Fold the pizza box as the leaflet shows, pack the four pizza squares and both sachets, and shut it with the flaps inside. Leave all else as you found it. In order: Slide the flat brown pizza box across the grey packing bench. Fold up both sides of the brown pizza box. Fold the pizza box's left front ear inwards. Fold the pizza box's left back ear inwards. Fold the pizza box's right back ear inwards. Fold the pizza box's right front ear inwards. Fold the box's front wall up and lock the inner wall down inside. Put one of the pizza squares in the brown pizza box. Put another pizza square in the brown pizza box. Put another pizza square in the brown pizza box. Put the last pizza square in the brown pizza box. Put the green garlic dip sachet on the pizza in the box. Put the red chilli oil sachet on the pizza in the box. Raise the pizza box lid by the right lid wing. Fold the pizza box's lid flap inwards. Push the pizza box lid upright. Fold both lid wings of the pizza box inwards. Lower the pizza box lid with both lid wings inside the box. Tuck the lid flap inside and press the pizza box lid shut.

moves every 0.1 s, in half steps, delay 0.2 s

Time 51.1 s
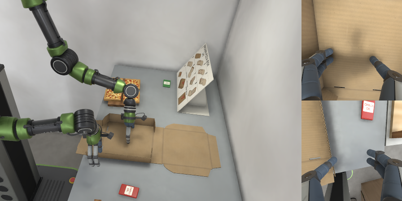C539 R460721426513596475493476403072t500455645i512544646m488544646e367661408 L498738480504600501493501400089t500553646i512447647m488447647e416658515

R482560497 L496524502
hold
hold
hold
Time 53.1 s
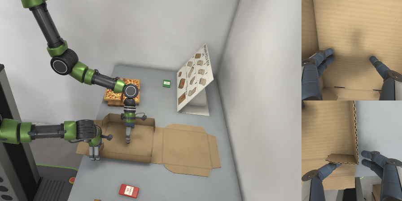C539 R464737445514599498493499400042t500472638i512530641m488530641e374662408 L498738480504600501493501400089t500553645i512447647m488447646e416658515

R520502501t500499499i500500499m500500499 Lm500511502
R518502501t500501498i500499498m500499498
R518502499t500500499i500501499m500500499 Lt500498501
R518500499t500502498i500499498m500499498
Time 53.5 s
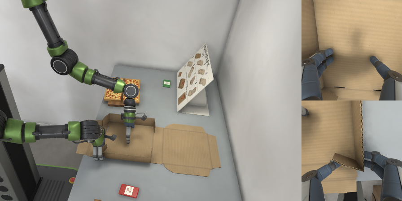C539 R467737445514599498493499400040t500472636i512529639m488530639e377662409 L498738480504600501493501400089t500554645i512447647m488447646e416658515

R516500497t500499499i500501499m500501499
R514502497t500501499i500499499m500500499
R512502497t500499500i500501500m500501500
Rt500501500i500499500m500499500
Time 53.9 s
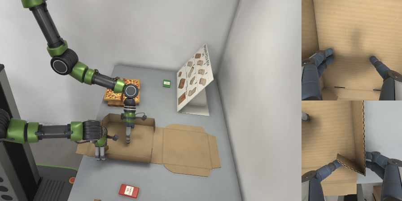C539 R470737445514599498493499400040t500472635i512529637m488529637e379662410 L498738480504600500493501400089t500554646i512447647m488447646e416658515

R502500500t500499501i500501501m500501501
R496500502t500501500i500499500m500499500
R492500503t500499500i500501500m500501500
R490502503t500501500i500499500m500499500
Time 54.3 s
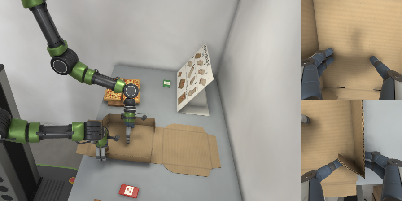C539 R470737445514599498493499400040t500472635i512529638m488530638e380662410 L498738480504600500493501400089t500554646i512447647m488447646e416658515

R488502503t500499500i500501500m500501500
R486502503t500501500i500499500m500499500
R484500503t500499500i500501500m500501500
R482500503t500501500i500499500m500499500
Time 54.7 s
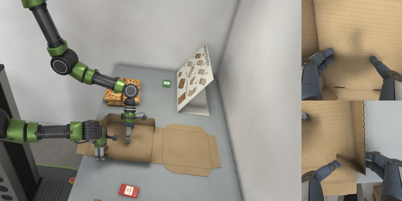C539 R468737445514599498493499400040t500472635i512529637m488529638e378662409 L498738480504600500493501400089t500554646i512447647m488447646e416658515

R480500501t500500499i500500499m500500499
R474500500t500502498i500499498m500498498 Lt500499500
R468500496t500500499i500500499m500500499 L496518502
R457498491494500500500t500502498i500499498m500499498 L496492502
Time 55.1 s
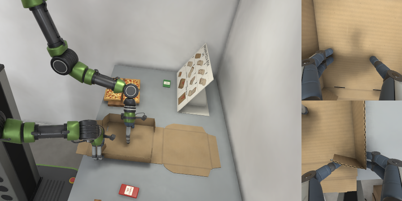C539 R465737445514599498493499400040t500472635i512529637m488529637e376662409 L498738480504600500493501400089t500554646i512447647m488447646e416658515

R449492485490500501500t500503498i500498498m500498498 L496460502m500506502
R457468489488498501500t500503498 L494426506496502500500t500494500i500504500m500506500
R466442496490494499500t500493497i500504496m500505496 L493402515502502500500t500489500i500509500m500505499
R469434512488484495500t500490499i500507498m500507498 L486414525508500499500t500485499i500513500m500508499
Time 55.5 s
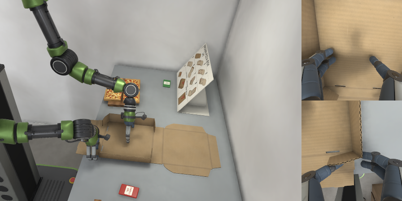C539 R458736443513599494493495400035t500475632i512527634m488527634e368661406 L498734480504600499492499400084t500552646i512448647m488454648e414659515

R464442525483472491500t500496498i500501497m500501497 L484440533512500501500t500498500i500504500m500500499
R458462533477462492500t500495502i500505502m500504502 L487466537514500501500
R456476537475458490500t500495504i500505504m500505504 L489482537516500503500t500503499i500499499m500498499
R457486539475456490500i500505504m500505504 L487492539516500503500t500497499i500503500m500502500
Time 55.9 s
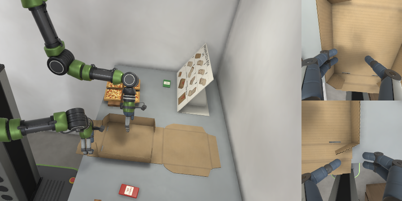C539 R453726446518598488505487401046t500468631i512531632m488531632e364660403 L496722485504600504492504400070t500544646i512456647m488457647e410660516

R455490539475456490500t500497504i500503504m500504504 L487498537516500503500t500497496i500503496m500503496
R452490537475456490500m500502502 L485504539516500503500t500498500i500502500m500502500
R452492537475456490500t500498503i500502503m500502503 L485514537516500503500t500494499i500505499m500505499
R452496537475456490500 L485534537516500503500t500497493i500504493m500504493
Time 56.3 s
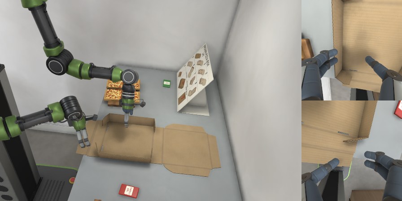C539 R446724452528594480527472408058t500462636i512537637m488537637e365660398 L494722491503599513492513401065t500542643i512459644m488459644e409660517

R452504537475456490500t500498503i500502503m500502503 L486554535516500501500t500498493i500503493m500503493
R454510537475456490500 L490574527t500501497i500499498m500499498
R454518537475456490500t500498503i500502503m500502503 L493584515t500496499i500502500m500502500
R454530537475456490500 L496576506t500501500i500499500m500499500
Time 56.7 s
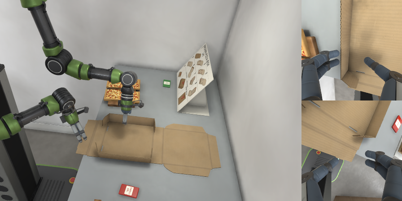C539 R439724458539589475546458422062t500460639i512539640m488540640e368660395 L492729497501598521492521403058t500538638i512463639m488463639e408660517

R452540537475456490500t500498503i500502503m500502503 L498558502t500497499i500503499m500503499
R452550537475456490500 L500540500500504500500t500494498i500505498m500505498
R452554535477456490500t500498503i500502503m500502503 L502528500500508500500t500491497i500507498m500507498
R454558537477456490500 L504524502502520500500t500504500i500498498m500498498
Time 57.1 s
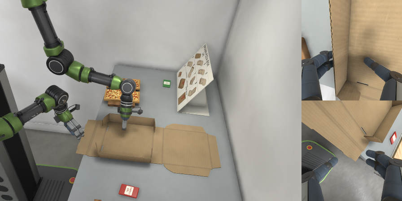C539 R432729464551582474560445442067t500457642i512542644m488542643e373660394 L492739497502598521491521403052t500534636i512465639m488465639e410660517

R454560537475456490500t500498502i500502502m500502502 L506520504502532500500t500508502m500495499
R456562537475456490500t500498502 L510516503504542500500t500512503i500495499m500494499
R458558535477460492500t500499501 L512516501504546500500t500513504i500498500m500497500
R470542524484470495500m500500501 L512516499504548500500t500514505m500499500
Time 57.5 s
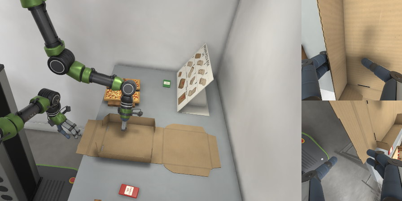C539 R425738470562575477567434466072t500455645i512544646m488545646e378661398 L493740497505598520478520405050t500531633i512463637m488463637e412659516

L512518497504548500500t500514505m500501500
L512518495504546500500t500515505
L510518493504542500500t500516505
L506520496506530500500t500516505
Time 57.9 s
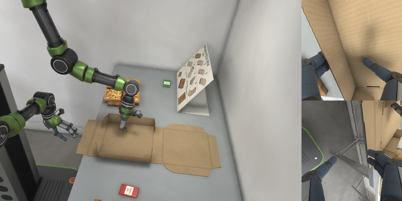C539 R421743473567572480569430480073t500455645i512545646m488545647e380662401 L495739497510598517454520414055t500534634i512461638m488463637e417658516

Lt500517505i500503499
L500520498t500517505i500504499
Lt500517505
Lt500517505i500505499
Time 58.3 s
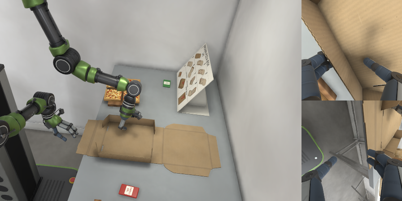C539 R421743473567572480569430480073t500455645i512545646m488545647e380662401 L496739496511598516443520420057t500536635i512461638m488463637e419657515

Lt500518505
hold
Li500505499
R504500496 Li500506499
Lt500518503
Lt500519503
R502500498 Li500506499
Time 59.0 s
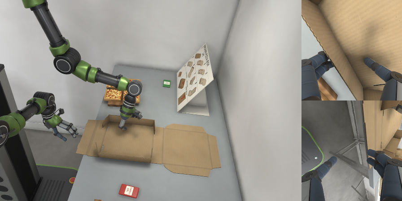C539 R421743473567572480569430480073t500455645i512545646m488545647e380662401 L497739497511598516442519420057t500536636i512462638m488463637e419657515

Lt500519503
hold
Lt500520503i500506499
R504518498500500498500
R506550498497500492500
R512570495497500488500
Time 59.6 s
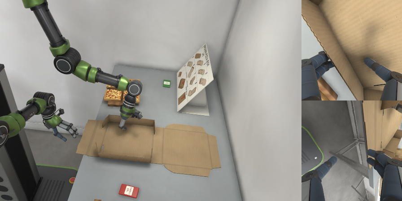C539 R421744473567572480569430480073t500455645i512545646m488545647e380662401 L497739497511598516442519420057t500537636i512463638m488463637e419657515

R518566497497500488500
R532546496497500488500
R550526493497500490500 Lt500520502
R556502492497500490500 Li500506498
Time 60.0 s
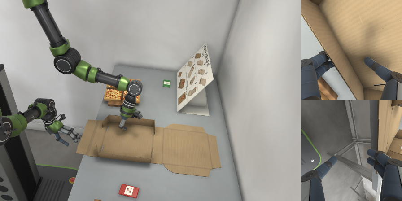C539 R424754472571567478564425482073t500455645i512545646m488545647e381662407 L497739497511598516442519420057t500537636i512463638m488463637e419657515

R548478493497500490500
R538450495497498488500
R536430500497498486500i500507501 Lt500519503i500504499
R542420501495498486500i500510501m500501500
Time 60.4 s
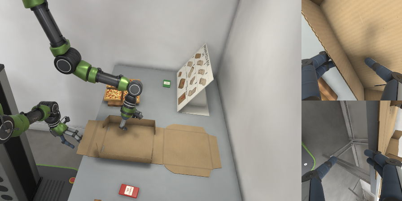C539 R430752471575561477559421483068t500455645i512536646m488543647e381662407 L498739496512598516443520420058t500538636i512464637m488463637e420657515

R550418499495500486500i500511501m500501499
R560424496493500486500t500503500i500504499m500498500
R568430495493500484500t500507500i500498499m500496500
R576438497493500484500t500512499i500492499m500491500 Li500507498
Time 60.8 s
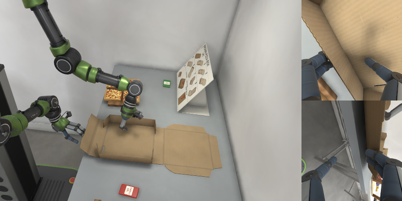C539 R437739471581554476552416484070t500455645i512542647m488543646e380662404 L498739496512598515444519420060t500539636i512461638m488463637e420657515

R582446498495500486500t500518497i500488498m500486498 Li500507498
R588458498497500490500t500520495i500485497m500484497
R592470496t500524491i500482495m500481495
R590482494500500502500t500511494i500492496m500491496 Lt500518503
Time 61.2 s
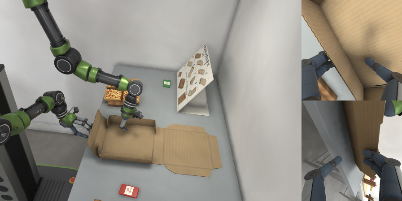C539 R449730470585547475545412487038t500474643i512528644m488530645e380662406 L498739496512598515443519420059t500539636i512463637m488463637e420657515

R580488495503498512500t500509494i500494496m500492495
R566494495506496522500t500501497i500500498m500498497
R554498496508496528500t500491499i500508499m500506497
R542504499508496532500t500492495i500504494m500502492
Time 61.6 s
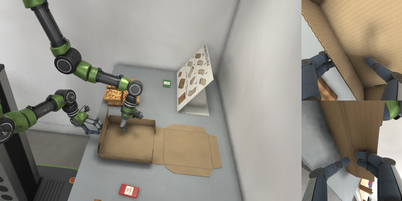C539 R462727470583551476549414487012t500488635i512516638m488518639e381662409 L498739496512598515443519420058t500539636i512464637m488463637e420657515

R538508501510496533500t500484495i500513496m500513495 Lt500518503
R534512502508494532500t500503495i500500498m500495494 Lt500518503
R528514502508494528500t500497498i500509501m500503497 Li500505499
R522514502506494524500t500496499i500512502m500506498
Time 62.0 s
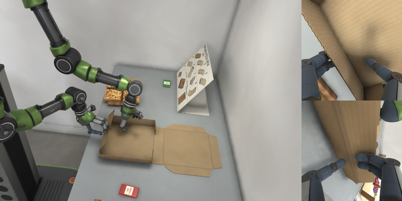C539 R467728469575563480561423484026t500476631i512517628m488521631e383662412 L498738496512598516443520420058t500538636i512463637m488463637e420657515

R516518501503492520500t500487501i500523505m500516501
R514514501i500525507m500518503
R510512499501496508500i500523507m500516504
Ri500518505
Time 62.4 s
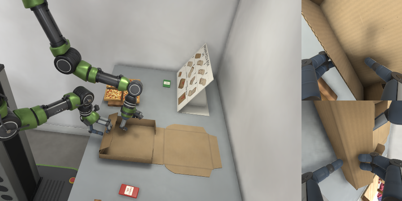C539 R469730470567573486571432485044t500468630i512529628m488531629e386662414 L498738496512598515443519420058t500538636i512463637m488463637e420657515

Ri500511504m500499501
Ri500505503m500495501 Lt500517502
Ri500499502m500494501 Li500504499
Ri500494501m500494501
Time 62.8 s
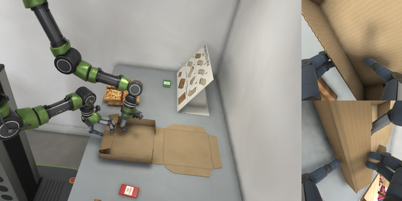C539 R470730470566574486572432485058t500466631i512546633m488537631e387662415 L498738496512598515443519420058t500539636i512463637m488463637e420657515

R500508496500500504500i500489499m500494501
R504512494501496510500i500488498m500494501
R507518489503492516500i500491499m500495500 Lt500517503
R507522489504490522500i500492498
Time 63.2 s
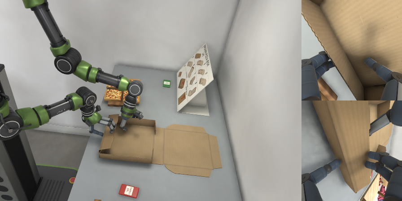C539 R471731470566574487573433486053t500466631i512539633m488535632e387662415 L498739496512598515443519420058t500539636i512463637m488463637e420657515

R505524492504492524500i500493498
R506524496504492524500i500494498m500497500 Li500504500
R504524498502492524500t500500499 Lt500516503
R502520498501494518500
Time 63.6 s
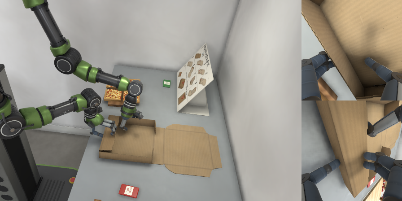C539 R472733469558581491580442488049t500466631i512532631m488532631e390662417 L498739496512598515443519420058t500539636i512463637m488463637e420657515

hold
Rt500501500m500500502 Li500504499
hold
Rt500502500i500498501m500500503 Li500504499
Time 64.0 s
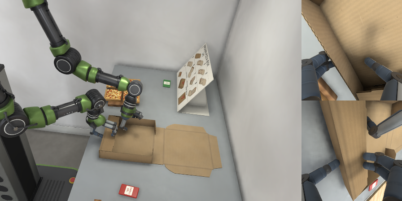C539 R472734469553585493584447490049t500465630i512532630m488531629e392661418 L498738496512598516443520420058t500538636i512463638m488463637e420657515

hold
Rm500501504
Ri500498502
R500516498500498506500t500502499i500498501
R500516498501498508500
R500518498501496510500t500502499i500497501m500499503
R500520498501496510500
R500520498501496510500t500502500
R500522498501496510500m500498503
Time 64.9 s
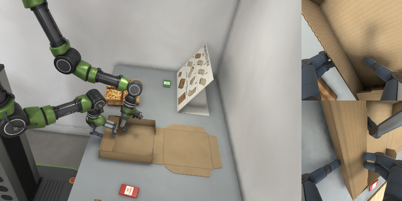C539 R472734469552585494585448490048t500467629i512532630m488532630e392661418 L498738496512598516443520420058t500538636i512463638m488463637e420657515

R500522498499496512500t500503499i500497500m500498501
R500524498499494512500t500504499i500496500m500496500 Li500504498
R500524498499494512500
R500524498501496512500t500503499i500496501m500496501
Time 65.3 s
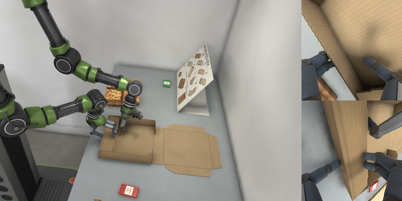C539 R472734469550587495586450491047t500468629i512533629m488533629e393661419 L498738496512598516443520420058t500538636i512463638m488463637e420657515

R500524498501496512500 Lt500517503
R498526498501496512500
R498526498499496512500
R498526498499498514500 Lt500518502i500505499
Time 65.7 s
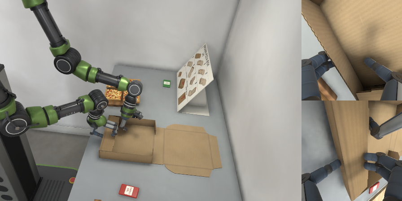C539 R472734469547588497588453492047t500469629i512533628m488533628e394661419 L498739496512598516443520420058t500538636i512462637m488463637e420657515

R498528498499498514500
R498528498499498514500
R496530498
R496530498499498514500
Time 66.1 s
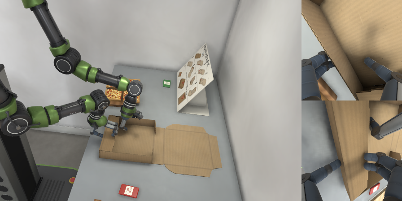C539 R472734469545589497589455493047t500469629i512533627m488533627e395661420 L498739496512598516443520420058t500538636i512463637m488463637e420657515

R496532498499498514500
R496532498499498514500 Li500505500
R496534498499498514500
R496534498499498514500
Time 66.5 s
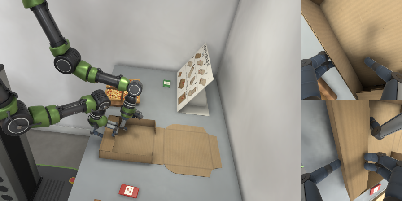C539 R472734469543590497590457493047t500469629i512534627m488533626e396661420 L498739496512598516443520420058t500538636i512463637m488463637e420657515

R496534498499498516500
R494536498
R494536498499498516500
R494538498499498516500
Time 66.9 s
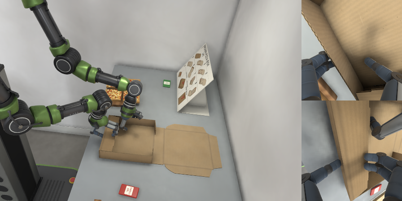C539 R472734469540591497591460493047t500469629i512533626m488533626e397660421 L498738496512598516443520420058t500538636i512463638m488463637e420657515

R494538498499498516500t500503499
R492540499499498516500i500495504 Li500505499
hold
R492542499499498516500
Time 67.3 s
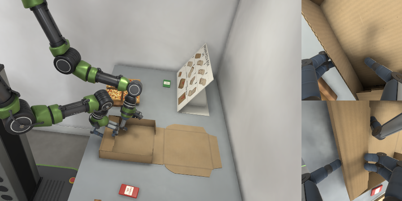C539 R472734469538592498592462492047t500470629i512534626m488533625e398660421 L498738496512598516443520420058t500538636i512463638m488463637e420657515

hold
R492542499499498516500
R492544499
R490544499499496516500 Lt500518502
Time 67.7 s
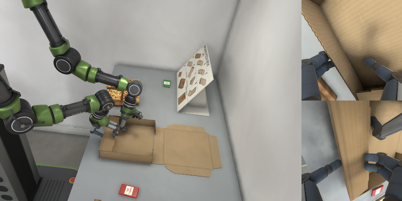C539 R472734469536593498593464492046t500470629i512534625m488533625e399660422 L498738496512598516443520420058t500538636i512463638m488463637e420657515

R490546499499496516500
R490546499499496518500
hold
R488548499497498518500 Li500505498
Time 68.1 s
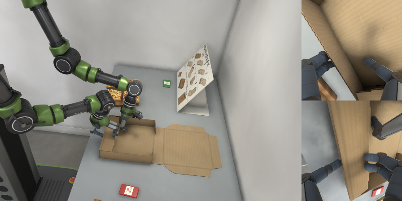C539 R472734469535594498593465492046t500470629i512534625m488533624e399660422 L498738496512598516443520420058t500538636i512463638m488463637e420657515

Lt500519502
R488548499497498518500
R488550499499498518500
R486550499499496520500 Li500505499
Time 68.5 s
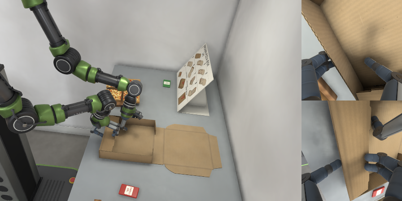C539 R472734469533594498594467492047t500470629i512534624m488533624e400660422 L498738496512598516443520420058t500538636i512463637m488463637e420657515

R486552499499496520500
R484552499499496520500
R484552499499498520500
R484554499497498520500
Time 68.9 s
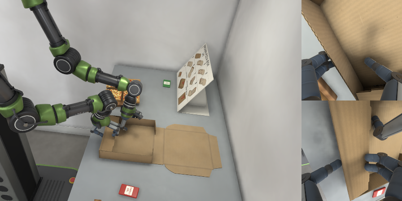C539 R472734469530595499595470492046t500470629i512534624m488533623e402659423 L498738496512598516443520420058t500538636i512463637m488463637e420657515

R482554499498496522500
R482556499498496522500t500503499i500494506m500494507
R480556499500496524500i500493506
R480558499500496524500t500504499m500493507
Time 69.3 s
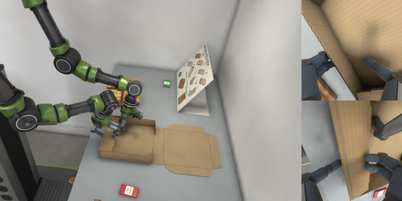C539 R472734469527596499596473492046t500471628i512534623m488534623e403659424 L498738496512598516443520420058t500538636i512463637m488463637e420657515

R478558500500496524500
R478560500500496524500t500505498i500492506
Rm500492507
R480560499t500506498i500491507
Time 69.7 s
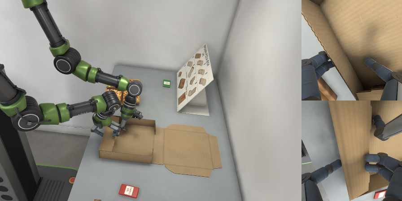C539 R472734469523597499597477492045t500471628i512534622m488533622e405658424 L498738496512598516443520420058t500538636i512463637m488463637e420657515

R504502502500500500500 L504502502500500500500
Rt500507497i500491507m500491508
Rt500508497i500491506
Rt500509496i500492503m500493503 Li500503500
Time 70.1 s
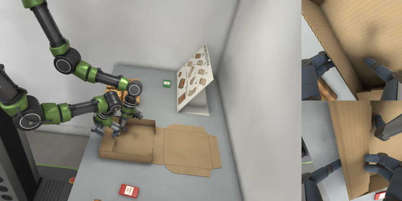C539 R472733469523597500597477492044t500471629i512532625m488532624e404659424 L498738496511598515443519420060t500541637i512464637m488463637e420657515

L496508496t500509501
R498514502500498504500t500511495i500493501m500494502 L494510496504498498500t500505501i500501500
R496514502497500490500t500508497i500496502m500496503 L488510497506486498500t500503501i500501500
R492516503496502474500t500502500i500501504m500501505 L482512499510470497500t500501500i500501500
